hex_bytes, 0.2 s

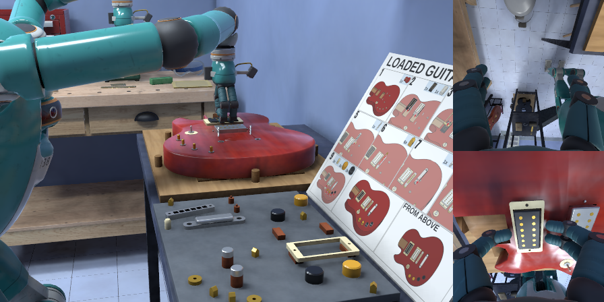R -8 299 1253, 0 100 -2, 22 -2 -98, 49, tips 0 -34 131, 12 33 132, -12 32 132. L -296 183 1548, 0 100 0, 22 0 -98, 126, tips 0 75 145, 12 -74 147, -12 -74 147. Base. Camera 1209, 0 29 96, 100 0 0

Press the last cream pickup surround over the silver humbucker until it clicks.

7FE8107748008008009AF800800800800800800800800800800800800800800800000800800800800800800800800800800800800
